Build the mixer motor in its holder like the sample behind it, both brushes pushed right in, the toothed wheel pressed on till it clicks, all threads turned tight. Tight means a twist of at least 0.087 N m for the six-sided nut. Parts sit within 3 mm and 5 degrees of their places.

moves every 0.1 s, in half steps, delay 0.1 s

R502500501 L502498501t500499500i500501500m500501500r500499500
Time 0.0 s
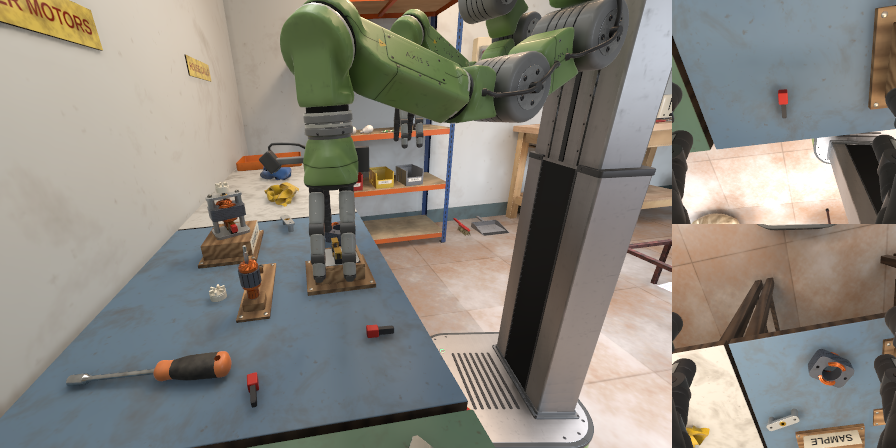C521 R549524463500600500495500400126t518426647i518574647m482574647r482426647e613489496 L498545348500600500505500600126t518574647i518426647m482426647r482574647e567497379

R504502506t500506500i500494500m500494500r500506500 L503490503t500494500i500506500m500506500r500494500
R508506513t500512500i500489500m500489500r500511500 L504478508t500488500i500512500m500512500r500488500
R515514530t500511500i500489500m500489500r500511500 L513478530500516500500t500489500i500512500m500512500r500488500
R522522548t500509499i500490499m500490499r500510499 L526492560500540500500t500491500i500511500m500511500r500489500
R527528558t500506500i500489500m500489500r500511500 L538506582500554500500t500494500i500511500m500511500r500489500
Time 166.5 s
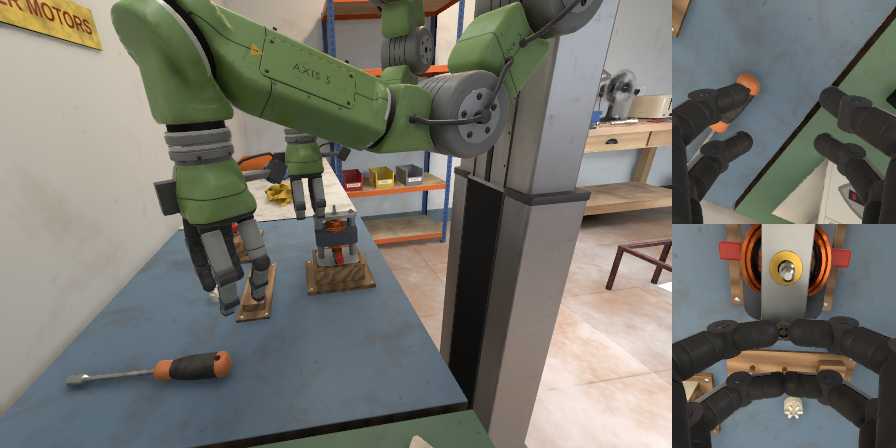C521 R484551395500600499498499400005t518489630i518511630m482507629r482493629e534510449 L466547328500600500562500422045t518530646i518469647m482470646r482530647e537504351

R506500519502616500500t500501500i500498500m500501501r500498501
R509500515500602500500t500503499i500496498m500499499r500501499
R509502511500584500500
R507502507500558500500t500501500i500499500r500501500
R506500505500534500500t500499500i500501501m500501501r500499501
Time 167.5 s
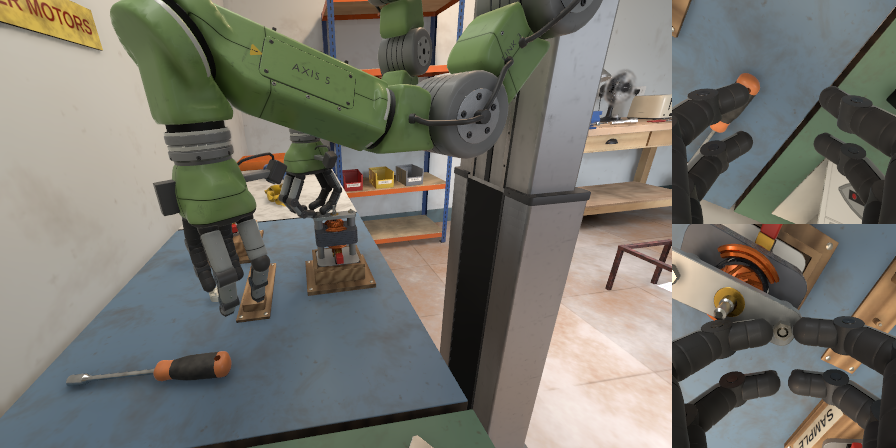C521 R486551398500600500419500442013t518485631i518514631m482511630r482488630e536513451 L466547328500600500562500422045t518530646i518469647m482470646r482530647e537504351

R500500500500486500500t500499500
R497500494500442500500
R493500489500402502500
R493500485500386502500m500502500r500499500e495480493
R497500486500382500500
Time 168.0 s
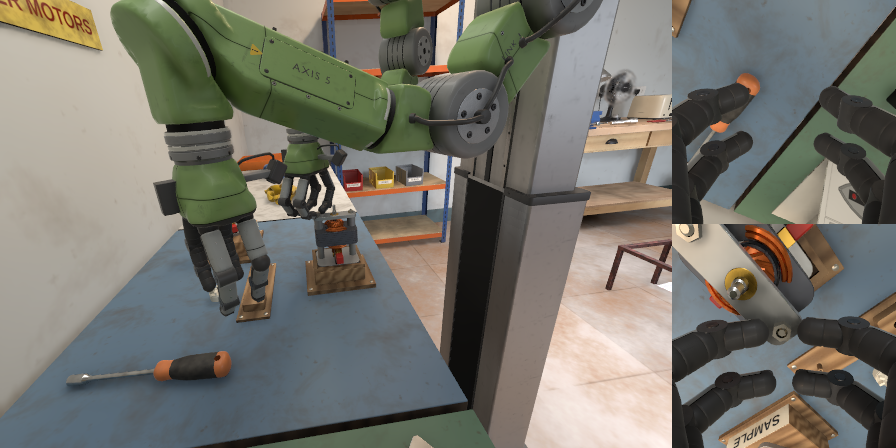C521 R484552396500600500467500406015t518484630i518516631m482513630r482487630e535511450 L466547328500600500562500422045t518530646i518469647m482470646r482530647e537504351

R502498484500382500500i500499500m500501500
R505498484500384502500
R509500485500382502500
R511500487500386500500t500505500i500496500m500497501r500503501
R513500491500396500500i500495500m500496501r500504501
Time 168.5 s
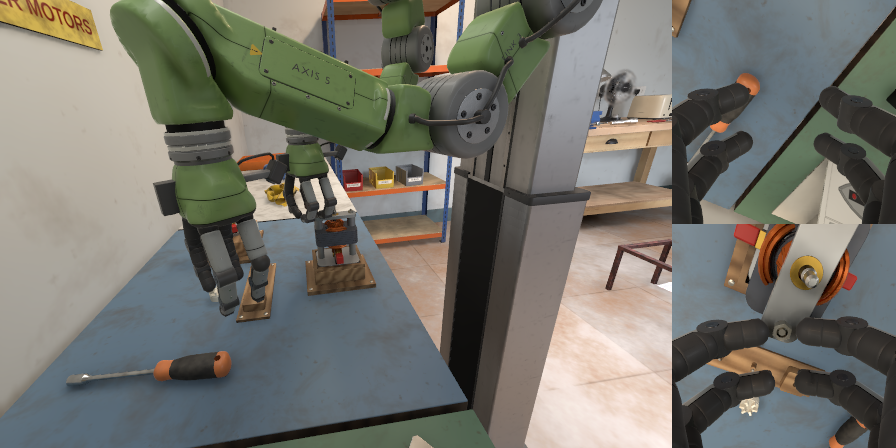C521 R485552392500600500569500427013t518485631i518514631m482514630r482486630e534507449 L466547328500600500562500422045t518530646i518469647m482470646r482530647e537504351

R513498495500418500500t500501500i500499500m500499500r500501500
R508498499500454500500t500503498i500494497m500495497r500505497
R504500500t500507495i500489493m500490493r500510493
Rt500508495i500487492m500488493r500512493
Rr500508495
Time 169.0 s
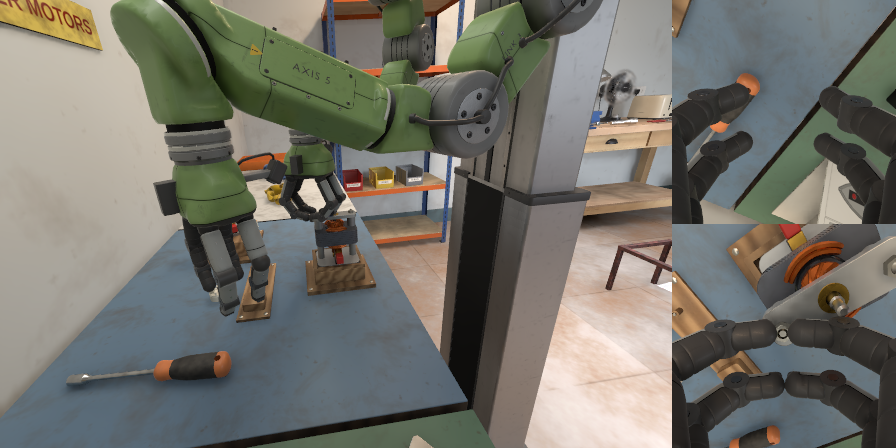C521 R487552391500600500591500459005t518489629i518510629m482506627r482494627e534506449 L466547328500600500562500422045t518530646i518469647m482470646r482530647e537504351

Rt500508496i500488493m500491496r500508496
R500498502498516500500
R493498505500558500500i500487494r500509496
R491500509500598500500t500508497m500492496
R491500513500616500500t500507497i500489494m500493496r500507496
